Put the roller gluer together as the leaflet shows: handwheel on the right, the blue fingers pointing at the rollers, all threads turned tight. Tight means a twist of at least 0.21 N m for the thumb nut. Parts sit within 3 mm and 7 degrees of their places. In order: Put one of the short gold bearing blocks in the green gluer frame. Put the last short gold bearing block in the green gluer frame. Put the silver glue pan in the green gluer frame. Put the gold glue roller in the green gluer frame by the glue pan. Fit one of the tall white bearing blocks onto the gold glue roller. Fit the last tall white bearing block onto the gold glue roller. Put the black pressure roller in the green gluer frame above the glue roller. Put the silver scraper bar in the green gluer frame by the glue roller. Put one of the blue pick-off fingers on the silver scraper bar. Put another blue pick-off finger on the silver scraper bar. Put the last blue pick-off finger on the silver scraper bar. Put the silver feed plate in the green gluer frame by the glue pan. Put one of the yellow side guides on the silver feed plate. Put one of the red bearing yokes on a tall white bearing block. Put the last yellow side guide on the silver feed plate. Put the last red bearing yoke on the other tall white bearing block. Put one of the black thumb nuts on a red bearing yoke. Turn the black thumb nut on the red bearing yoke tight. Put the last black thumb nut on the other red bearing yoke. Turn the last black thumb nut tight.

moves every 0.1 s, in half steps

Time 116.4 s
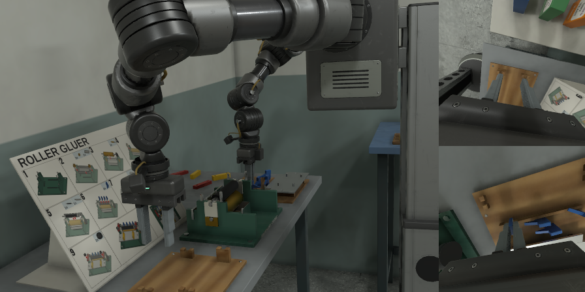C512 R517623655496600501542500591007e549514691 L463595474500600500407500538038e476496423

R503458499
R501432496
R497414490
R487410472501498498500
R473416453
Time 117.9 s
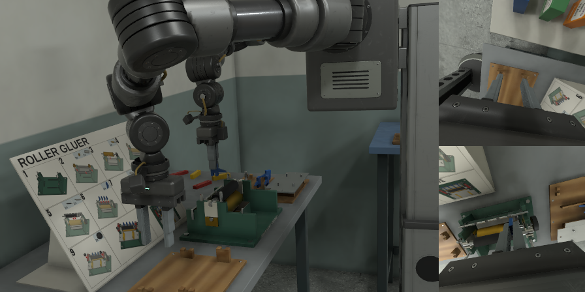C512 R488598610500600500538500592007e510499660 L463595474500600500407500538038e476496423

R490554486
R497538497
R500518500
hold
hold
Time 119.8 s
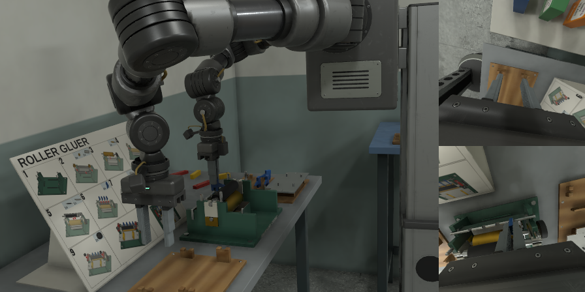C512 R488607608500600500538500593007e509508657 L463595474500600500407500538038e476496423

R500512500
R500512500
R500510500
R500510500
R502512501
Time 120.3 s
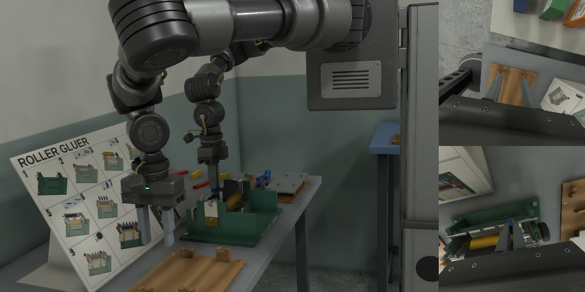C512 R488610608500600500538500593007e509510656 L463595474500600500407500538038e476496423

R502512501
R502510501
R500506500
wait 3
R500500500
hold
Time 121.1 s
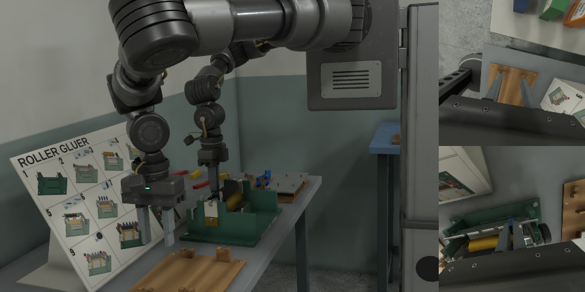C512 R488612608500600500538500592007e509511656 L463595474500600500407500538038e476496423

hold
hold
R500500500500500500510
R500500500500500500509
hold
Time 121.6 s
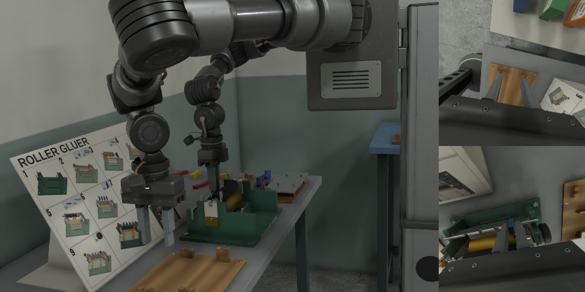C512 R488612608500600500538500592015e509511656 L463595474500600500407500538038e476496423

hold
hold
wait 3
R500484500
R502464501500502500500
R505446508500508500500
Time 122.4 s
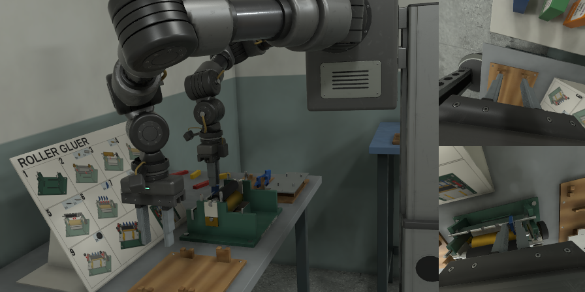C512 R488608608500600500538500592016e509509657 L463595474500600500407500538038e476496423

R512438519500514500500
R525452537498526499500
R533474555498540499510
R541494568498552499500
R546506577499558497500
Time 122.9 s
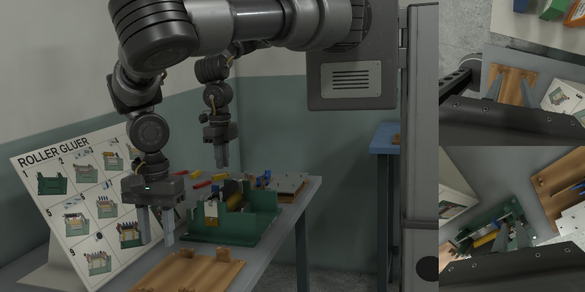C512 R496598622500600499568501573024e518503670 L463595474500600500407500538038e476496423

R555512589497566497500e580504579
R558514596496572499500e595504582
R561514600497576501500e607506580
R561514600497576501500e609506568
R560512601498578499500
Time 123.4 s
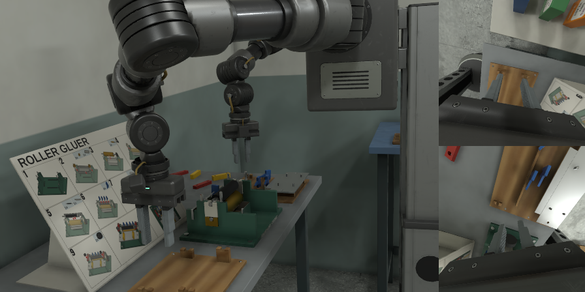C512 R512602648498600496599502514026e544504690 L463595474500600500407500538038e476496423

R559512599498576499500
R560514601497576501500
R560514601499576502500
R557512598499574502500
R555512593499570502500
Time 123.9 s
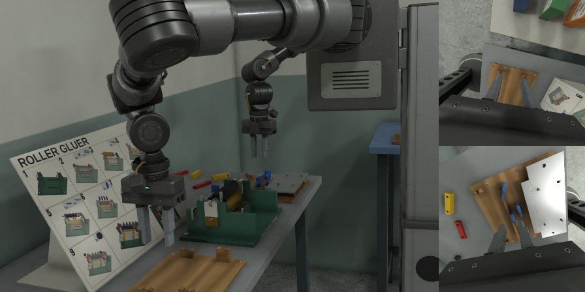C512 R528606674495600497584503446026e575505701 L463595474500600500407500538038e476496423

R547512579499560502500
R536514563499546502500
R525526548502536501500
R515536533502526501500e506502500
R508538518500514500500e492504499
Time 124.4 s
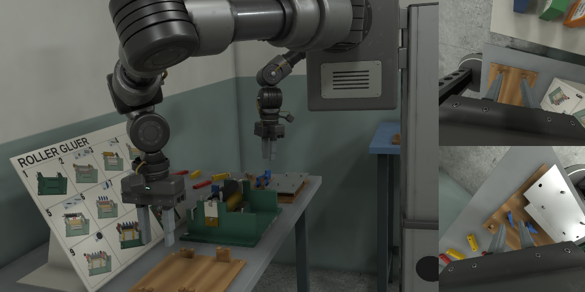C512 R536612688493600499559504419026e588505702 L463595474500600500407500538038e476496423

R500530504e492510499
R501518498
hold
hold
R500500500
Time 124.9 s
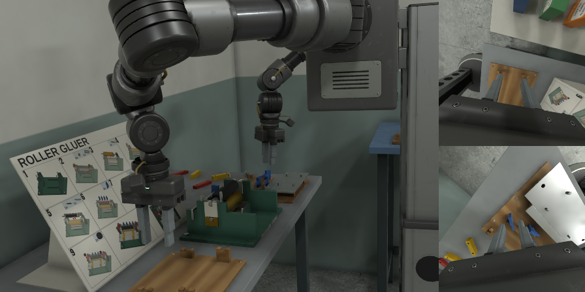C512 R536615688493600499559503419026e587507701 L463595474500600500407500538038e476496423

hold
hold
hold
R499510502
R497522503501500503500
R495532502
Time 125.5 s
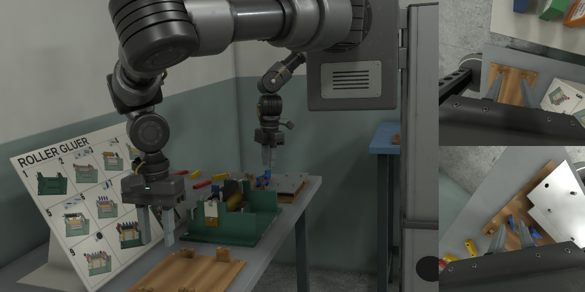C512 R536618689492600499559504419026e586508701 L463595474500600500407500538038e476496423

R496538500
R496532500
R498520499
R501508498
hold
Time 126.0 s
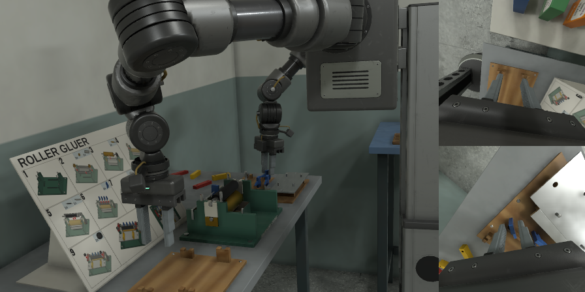C512 R535625689492600499559504419026e583511701 L463595474500600500407500538038e476496423

R500500500
R500500500500500500474
hold
hold
hold
hold
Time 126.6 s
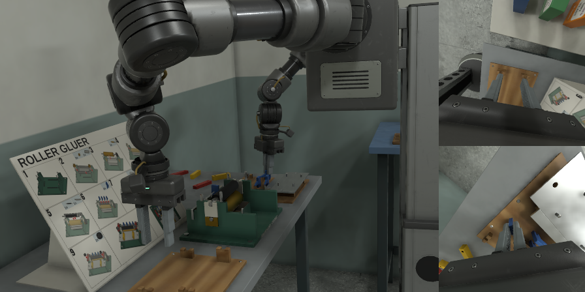C512 R535625689492600500559504419008e583511701 L463595474500600500407500538038e476496423

hold
hold
hold
R500482500
R502460501
R503436497500498500500
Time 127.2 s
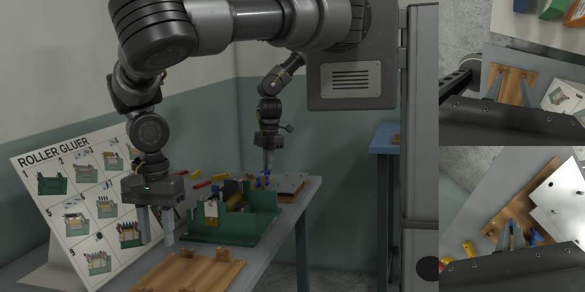C512 R535621689492600500559504419007e585509701 L463595474500600500407500538038e476496423

R503422493500494500500
R494414476501484498500
R483418460501474498500
R470438442501460498500e466480500
R458458424499448497500e435486497
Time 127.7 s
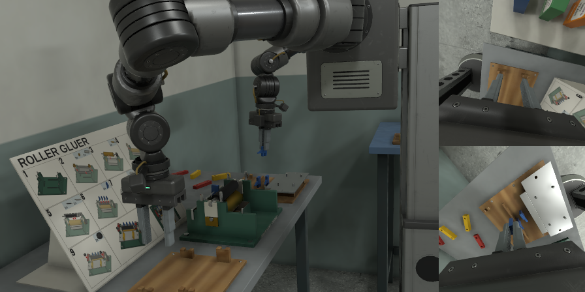C512 R531599679492600498577505436007e587502702 L463595474500600500407500538038e476496423

R450474411500440496500e409494492
R446484403501436496500e394496486
R440488397501432498500
R438488396501428498500
R437488393501426498500
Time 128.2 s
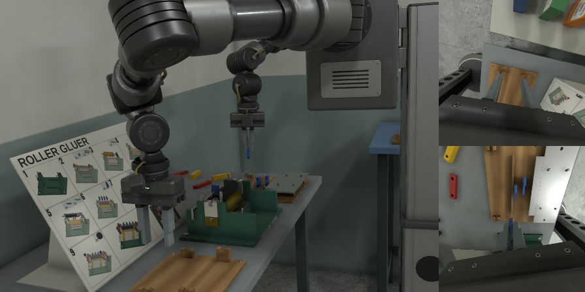C512 R515595652497600496600503494007e558501697 L463595474500600500407500538038e476496423

R439488394503428499500e369496439
R439488394503430499500e375490430
R437488393503426499500e379488419
R439488394502426501500
R440488397502430501500
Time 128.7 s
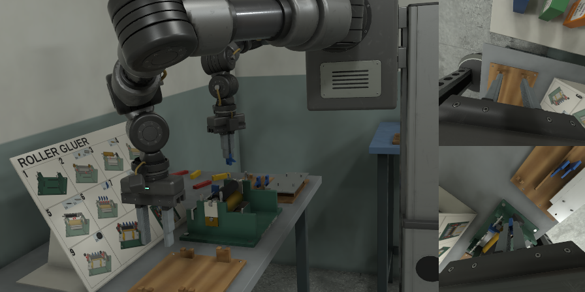C512 R498592624500600498581501558007e525499678 L463595474500600500407500538038e476496423

R445488403502434501500
R449492415502442501500e427470411
R456506424499448502500e442474416
R462524437499456502500
R473546453499468502500
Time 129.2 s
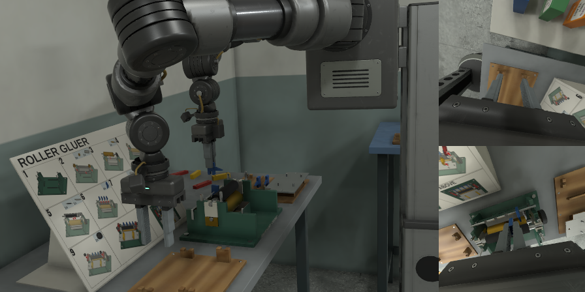C512 R487593604501600499547500588007e507496655 L463595474500600500408500538038e476496423

R484560473502480501500e484554464
R493552489
R499536497499498502500
R500518500
hold
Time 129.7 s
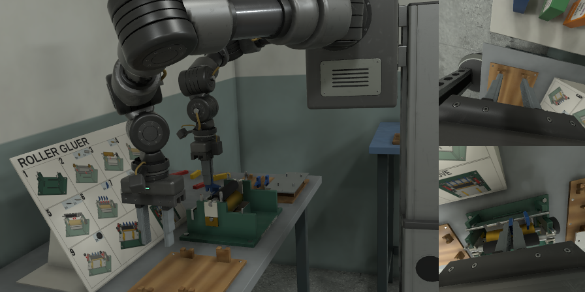C512 R484605600500600500538500592007e505506650 L463595474500600500408500538038e476496423

hold
hold
hold
R501500503
hold
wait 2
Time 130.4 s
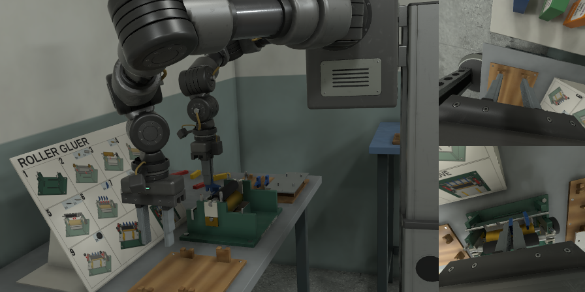C512 R484605601500600500538500592007e505506650 L463595474500600500407500538038e476496423

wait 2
R501502498
R503506497500498500500
R505508498
R503510499
R501512498
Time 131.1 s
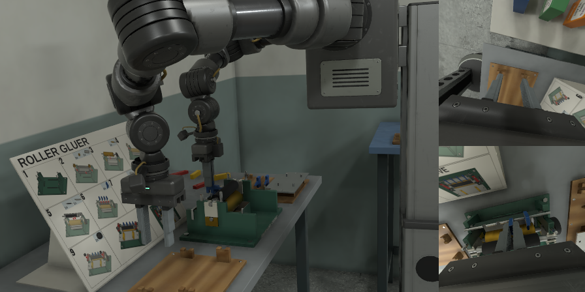C512 R485606600500600500538500593007e505507649 L463595474500600500407500538038e476496423

R500512500
R500512500502500501500
R500510500
R500510500
R500512500
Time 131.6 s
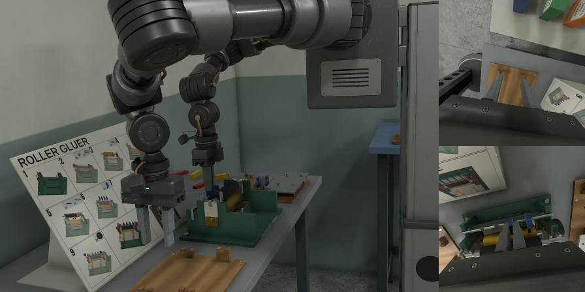C512 R485609600500600501538500593007e504509648 L463595474500600500407500538038e476496423

R502512501
R502512501
R502510501
R500506500
hold
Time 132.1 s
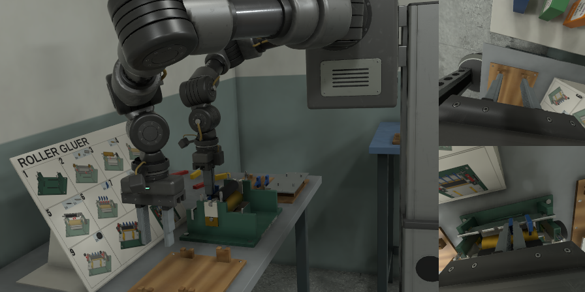C512 R485612600500600501538500593007e505511648 L463595474500600500407500538038e476496423

hold
hold
R500502500498500499510
R501502498500500500509
R501502498500500500500
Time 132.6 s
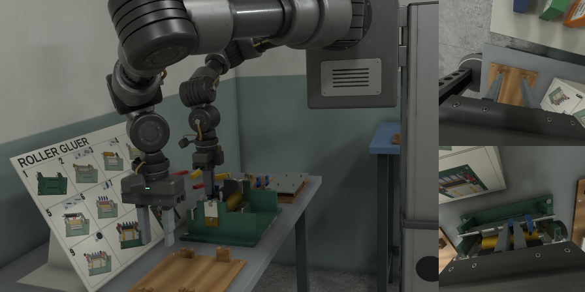C512 R485612600500600500538500593016e505511648 L463595474500600500407500538038e476496423

hold
hold
R501500503
hold
hold
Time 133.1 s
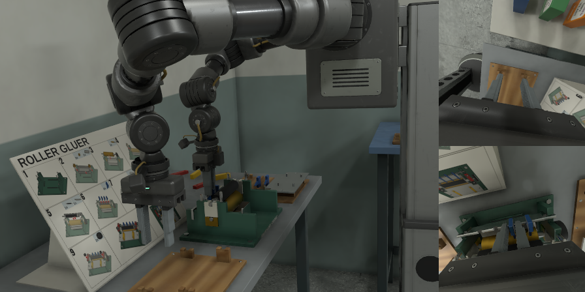C512 R485612600500600500538500593016e505512648 L463595474500600500407500538038e476496423

hold
R500482500
R500462500
R504444506500506500500
R511438517500512500500
